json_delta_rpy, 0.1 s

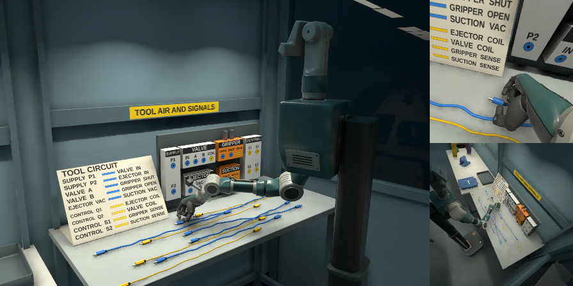R 610 -3 16, 10 46 -88, 93 -36 -8, 14, tips 17 27 106, 18 67 107, 6 43 74, -10 40 66, -21 40 60. Base. Camera -340 1050 661, 58 -79 -21, -81 -59 1

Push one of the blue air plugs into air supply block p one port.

{"arm": {"position": {"x": 0.1, "y": 0.6, "z": -5.2}, "grip": 0.15}}
